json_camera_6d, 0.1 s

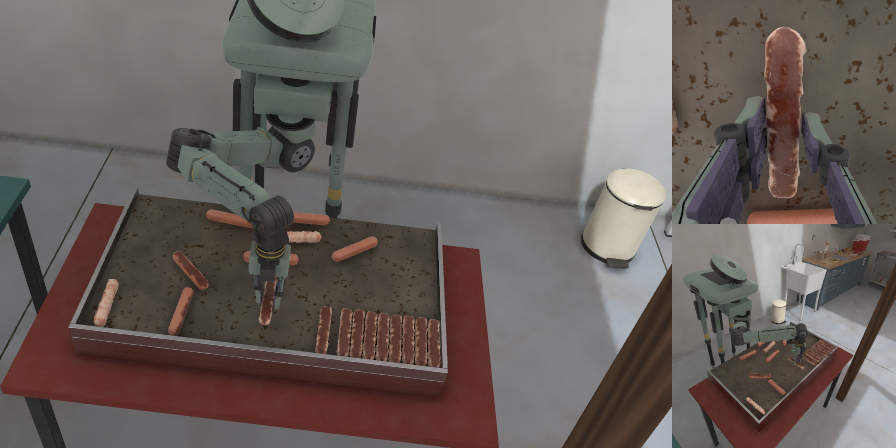R -153 164 1579, -9 73 68, -99 -11 -2, 28. Base. Camera 1284, 9 -73 -68
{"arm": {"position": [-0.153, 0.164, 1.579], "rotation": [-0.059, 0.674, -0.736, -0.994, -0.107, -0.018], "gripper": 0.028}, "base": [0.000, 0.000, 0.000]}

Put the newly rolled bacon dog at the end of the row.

{"arm": {"position": [-0.108, 0.171, 1.584], "rotation": [-0.074, 0.674, -0.735, -0.993, -0.118, -0.008], "gripper": 0.026}, "base": [0.000, 0.000, 0.000]}
